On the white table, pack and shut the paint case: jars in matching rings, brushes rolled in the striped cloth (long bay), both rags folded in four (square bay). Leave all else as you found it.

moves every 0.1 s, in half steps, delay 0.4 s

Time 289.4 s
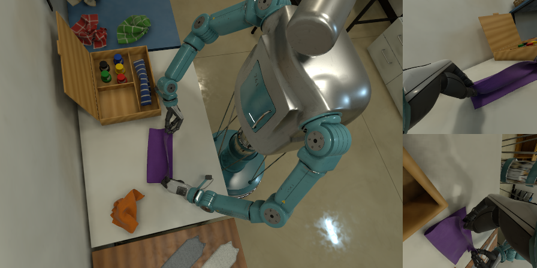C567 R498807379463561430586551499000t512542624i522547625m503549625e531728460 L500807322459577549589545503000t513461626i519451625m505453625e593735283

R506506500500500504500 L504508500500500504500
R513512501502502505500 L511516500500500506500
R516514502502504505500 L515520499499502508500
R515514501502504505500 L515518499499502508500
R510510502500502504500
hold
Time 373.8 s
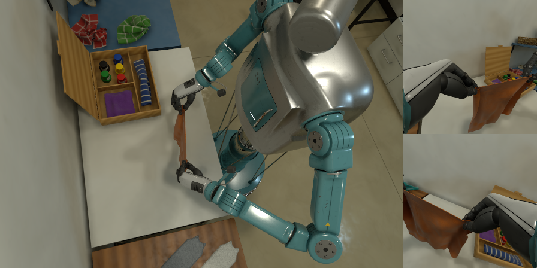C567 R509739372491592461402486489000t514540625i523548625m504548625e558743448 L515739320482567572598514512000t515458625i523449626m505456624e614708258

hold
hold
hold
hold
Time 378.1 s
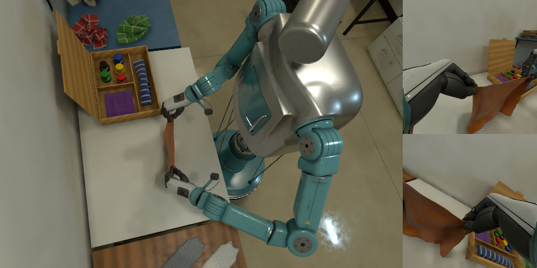C567 R496758370485597481402483489000t514540625i523548625m504548625e556754438 L502759318483566573598514511000t515458625i523449626m505456624e603727263

R461530496e463482518 L461530496
R460532498e474486511 L461532496
R463532496 L461532496
R463532496 L464534495
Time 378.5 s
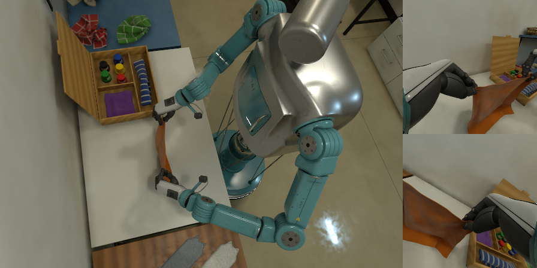C567 R488765369485597481402483489000t514540625i523548625m504548625e547750443 L494765317483566573598514511000t515458625i523449626m505456624e596731268

R464532495 L464534495
R463532496 L464532495
R465534497 L464534495
R465534497 L464534495
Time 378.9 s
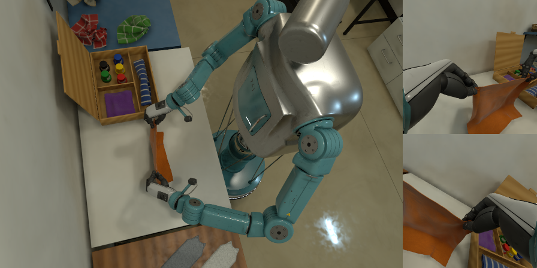C567 R481771369485597481402483489000t514540625i523548625m504548625e543748444 L487771317483566573598514510000t515458625i523449626m505456624e588735274

R465534495 L464534495
R465532497 L465532497
R471526497 L471528497
R479518498 L479520498
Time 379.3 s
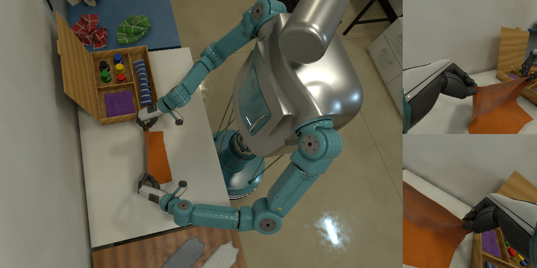C567 R472779368486597481402483489000t514540625i523548625m504548625e542747442 L478779316483566574598514511000t515458625i523449626m505456624e580738281

R490508498 L488510498
hold
R500500500
hold
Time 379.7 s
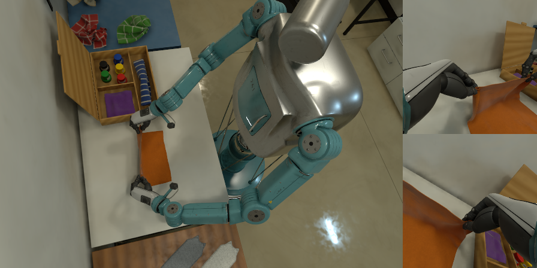C567 R467784367486597481402483489000t514540625i523548625m504548625e539746439 L472784315483566573598514511000t515458625i523449626m505456624e572738288

hold
R506506502500498504500 L510506502499498502500
R513512505500498506500 L518510505499498504500
R519516507497496507500 L527516508498498506500
R520518510495496509500 L531516510498496506500
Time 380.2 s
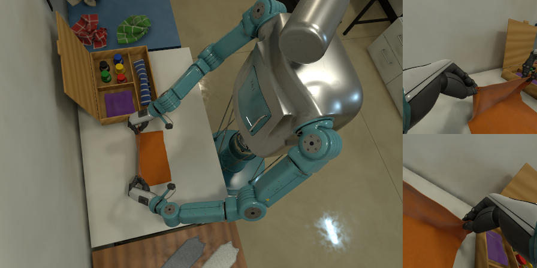C567 R466785367485597481402483489000t514540625i523548625m504548625e539746439 L471785315483566573598514511000t515458625i523449626m505456624e571737288

R522522510494496510500 L532520510498496506500
R524524511496496511500e524512526 L531522510497496507500
R522524509496494511500 L531522510495496507500
R520524510494494510500 L531524510495494507500
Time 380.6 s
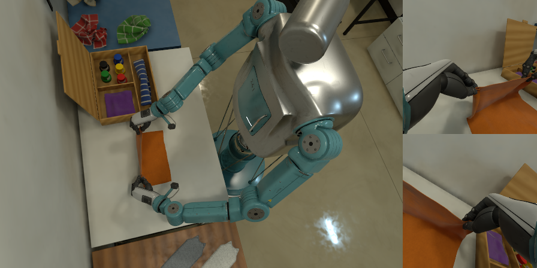C567 R469788368481596478403477487000t514540625i523548625m504548625e543748443 L476788317479566572598517513000t515458625i523449626m505456624e578741288

R520526510494494510500 L531524510497494507500
R522526510494494510500 L531524510497494507500
R520528510494494510500 L529524509495496507500
R518528509494494510500 L527528508495496507500
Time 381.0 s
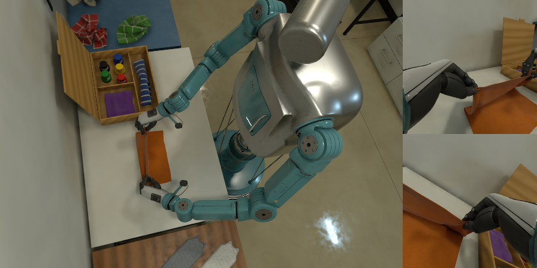C567 R473792370474593474406469485000t514540625i523548625m504548625e549751448 L482793318473567569596522515000t515458625i523449626m505456624e586745289

R519528507494494510500 L527528508495494507500
R519530507494494510500 L527528508495494507500
R519532507495496509500 L525528507495496507500
R518532509495496509500 L522530509495496507500
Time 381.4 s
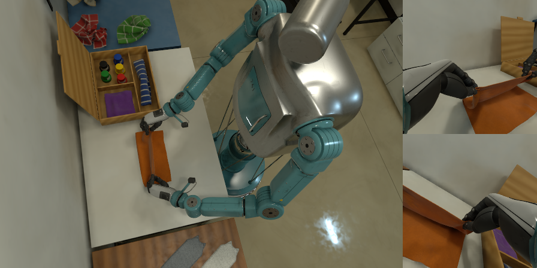C567 R477797372469590469409462483000t514540625i523548625m504548625e556753451 L488797320468568566595527517000t515458625i523449626m505456624e593749292

R516532508495494509500 L522532509493496506500
R516532508495494509500e535508486 L523530507493496506500
R514526508495496507500e529506485 L519524505496496505500
R511520504e522504487 L513518505497496503500
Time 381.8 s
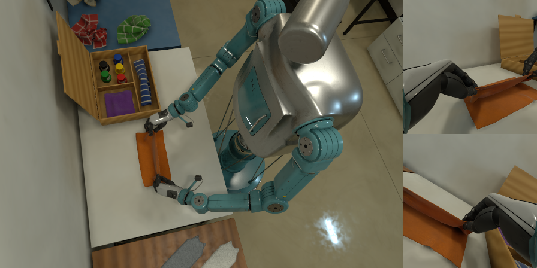C567 R480803373464586464412456481000t514540625i523548625m504548625e563755450 L493803322462568563592533520000t515458625i523449626m505456624e599753299

R506512502499498502500e512502492 L507510503
Re503500499
L501500498
hold
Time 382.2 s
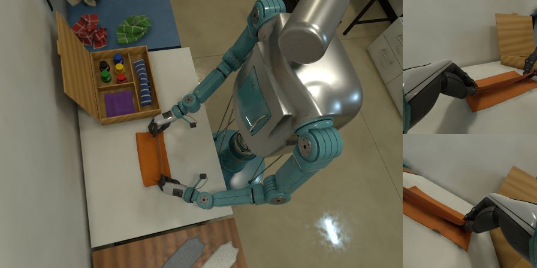C567 R484810374461583460416450480000t514540625i523547625m504548625e570756447 L497809323458569559590537522000t515458625i523449626m505456624e602755305

hold
hold
R504500501498500499500 L502500501t502480492i497514494
R506500502 L504500501t501488494i498508496m499498499
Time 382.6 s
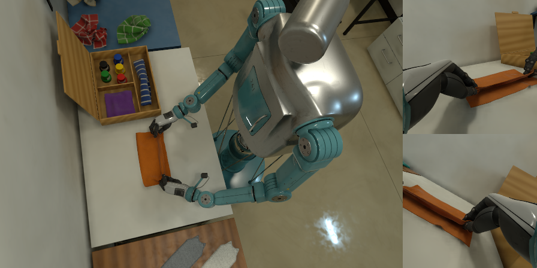C567 R484810374461583459416450479000t514540625i523547625m504548625e570756447 L497810323458569558590537522000t515458625i523449626m505456624e602755306

R507500503 L506500502t500502498i499494500m500487501
R507500503 Lt500512500i499488500m499483502
L503500499t500514501i499484501m500486502
Li499490499m500489501
Lt500505500i499496499m500494500
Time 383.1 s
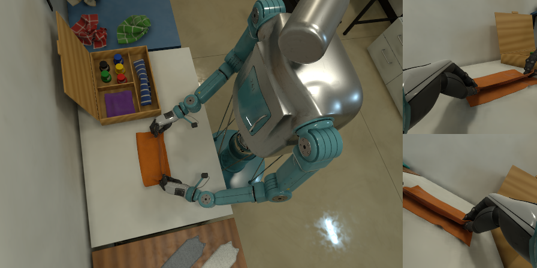C567 R485810374461582459416450480000t514540625i523547625m504548625e571756447 L498810324458569558590537522000t515459623i522446626m505451624e603755306

hold
Li500501500
hold
hold
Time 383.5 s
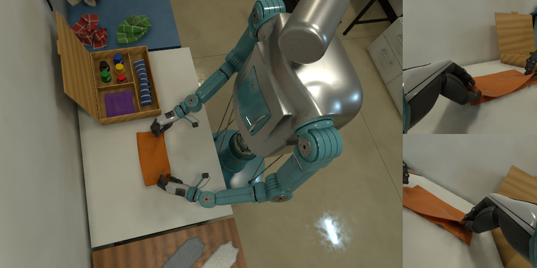C567 R485810375461582459416450480000t514540625i523547625m504548625e571756448 L498810323458569558590537522020t515471625i521435625m504437625e604755306

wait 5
L506498502499500504500t500506500i500494500m500494500
L513496505495498507500t500510500i500490500m500490500
L519494507490496509500
L520494510488494510500
L515494517490494509500
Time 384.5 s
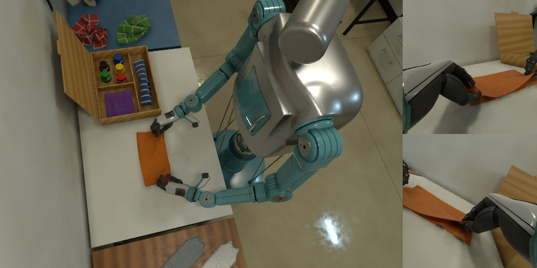C567 R485810375461582459416450480000t514540625i523547625m504548625e571756448 L499810324457569558590538521022t515472624i521435625m504435625e604755306

R500500500500502500500 L508498523491494507500
L503500525492496505500
L503502525493498506500
L500502522496498505500
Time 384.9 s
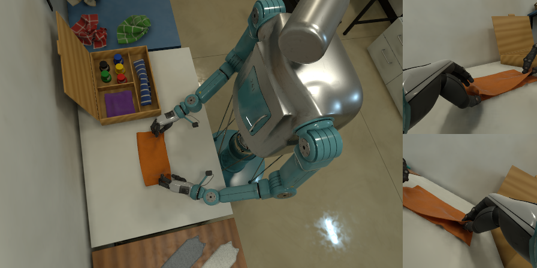C567 R485810375461582459416450480000t514540625i523547625m504548625e571756448 L502808326450570551586545522040t515480624i521426625m504426625e610756312

L500504517497498503500
hold
L501500503
hold
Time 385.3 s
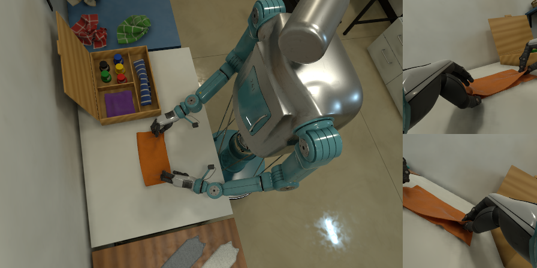C567 R485810375461582459416450480000t514540625i523547625m504548625e572756447 L503809330446570547584550521040t515481624i521426625m504426625e612757319

hold
hold
L492500499
L486500497
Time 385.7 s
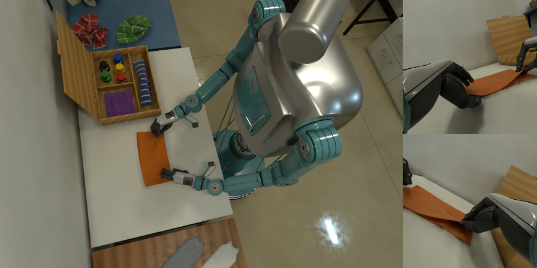C567 R485810375461582459416450480000t514540625i523547625m504548625e572756447 L503809332446570546584551521040t515481624i521426625m504426625e612757320

L482502495e485500488
L484502496499498497500e485500488
L484500496e486500492
L486500497
L490502498
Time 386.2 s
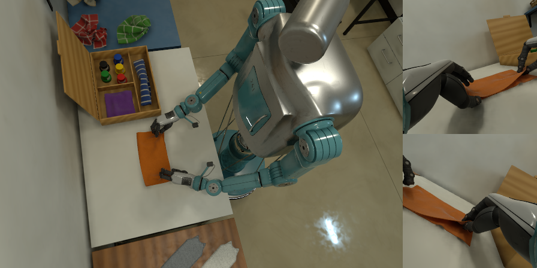C567 R485810375461582459416450480000t514540625i523547625m504548625e572757447 L500809331446570546584550521040t515481624i521426625m504426625e610757319

hold
hold
hold
L498500506
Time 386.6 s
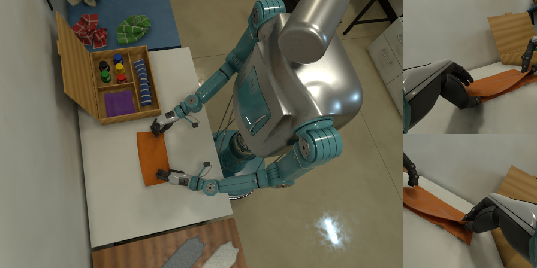C567 R485810375461582459416450480000t514540625i523547625m504548625e572757447 L497809330446571545584550522040t515481624i521426625m504426625e607757318

L496502511
L494502515
L494502515
L496502509
hold
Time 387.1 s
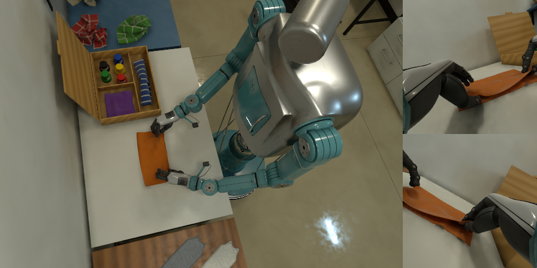C567 R485810375461582459416450480000t514540625i523547625m504548625e572757447 L497809332446571545584550522040t515481624i521426625m504426625e606757319

L500500500
hold
hold
Lt500494500i500505500m500506500
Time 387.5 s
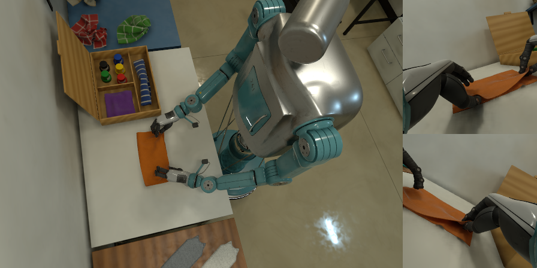C567 R485810375461582459416450480000t514540625i523547625m504548625e572757447 L496810334446571545584550522040t515481624i521426625m504426625e605757321

L500500500498496499500t500489500i500511500m500511500
L502500501498494499500t500489500i500511500m500512500
L503500503498492499500t500490500i500512500m500512500
L502500501496492499500t500491500i500505500m500505500
L500498500496492500500t500498500i500505500m500505500
L500500500496492500500t500497500i500504500
L502500501496492499500t500501500i500501500m500501500
